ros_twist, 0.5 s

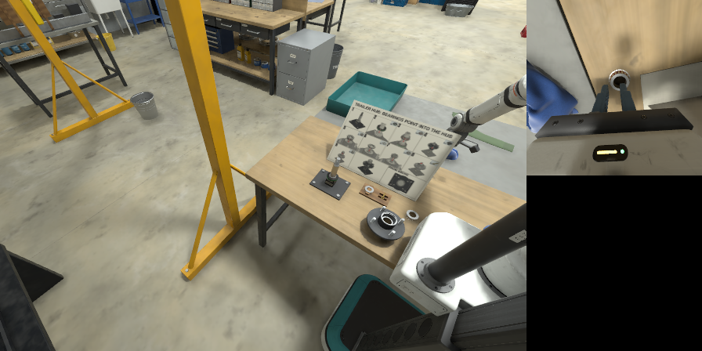R 549 277 41, 0 0 -100, -100 6 0, 20. Base. Camera -524 351 793, 47 46 -75, 69 -73 -1

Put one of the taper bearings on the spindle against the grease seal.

twist: {linear: {x: 0.005, y: -0.015, z: -0.039}, angular: {x: 0.00, y: 0.00, z: 0.00}}
gripper: {position: 0.020}
cmd_vel: {linear: {x: 0.000, y: 0.000}, angular: {z: 0.000}}
